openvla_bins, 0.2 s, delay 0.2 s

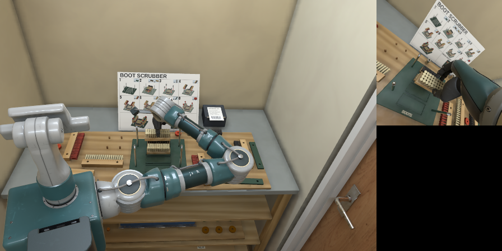R -130 22 1202, -8 76 64, -10 -64 76, 27, tips 15 25 124, 23 67 125, 5 67 125, -10 43 56, -22 42 51. Base. Camera 996, 7 -76 -64

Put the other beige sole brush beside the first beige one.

126 149 145 129 129 128 32 128 126 129 129 129 129 128 129 128 128 128 128 128 128 128 128 128 128
